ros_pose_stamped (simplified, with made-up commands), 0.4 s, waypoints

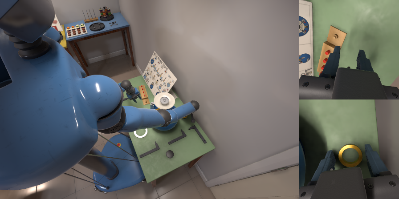R 623 -232 20, 9 26 -96, 94 -34 0, 65. L 413 113 110, 28 -9 -96, -91 28 -29, 38. Base. Camera 34 -486 1046, 39 45 -80, 72 -69 -4
right_pose: {position: {x: 0.6228, y: -0.2320, z: 0.0200}, orientation: {x: -0.811, y: -0.568, z: -0.113, w: 0.079}}
right_gripper: {position: 0.0651}
left_pose: {position: {x: 0.4130, y: 0.1131, z: 0.1098}, orientation: {x: -0.587, y: 0.796, z: -0.121, w: 0.087}}
left_gripper: {position: 0.0377}
base: {forward: 0.0000, left: 0.0000, turn_left: 0.000}

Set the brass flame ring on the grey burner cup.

right_pose: {position: {x: 0.6233, y: -0.2326, z: 0.0202}, orientation: {x: -0.812, y: -0.567, z: -0.115, w: 0.082}}
right_gripper: {position: 0.0421}
left_pose: {position: {x: 0.4130, y: 0.1131, z: 0.1099}, orientation: {x: -0.582, y: 0.800, z: -0.119, w: 0.087}}
base: {forward: -0.0003, left: 0.0004, turn_left: 0.000}
